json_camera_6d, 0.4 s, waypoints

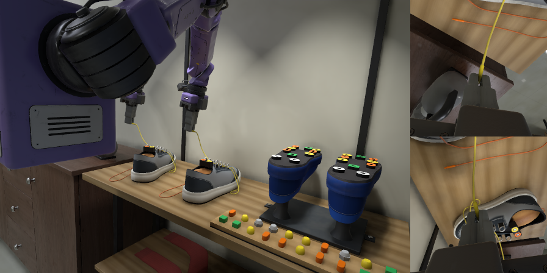R -55 -32 909, -19 94 27, -59 11 -80, 4. L -309 -65 1030, -22 95 22, -28 15 -95, 4. Base. Camera 1124, 5 -98 -17
{"right": {"position": [-0.055, -0.032, 0.909], "rotation": [0.786, 0.313, -0.533, -0.588, 0.112, -0.801], "gripper": 0.004}, "left": {"position": [-0.309, -0.065, 1.030], "rotation": [0.935, 0.266, -0.232, -0.279, 0.153, -0.948], "gripper": 0.004}, "base": [0.000, 0.000, 0.000]}

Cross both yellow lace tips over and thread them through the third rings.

{"right": {"position": [-0.057, 0.104, 0.931], "rotation": [0.780, 0.340, -0.525, -0.587, 0.110, -0.802], "gripper": 0.000}, "left": {"position": [-0.311, 0.068, 1.053], "rotation": [0.928, 0.300, -0.222, -0.278, 0.157, -0.948], "gripper": 0.000}, "base": [0.000, 0.000, 0.000]}
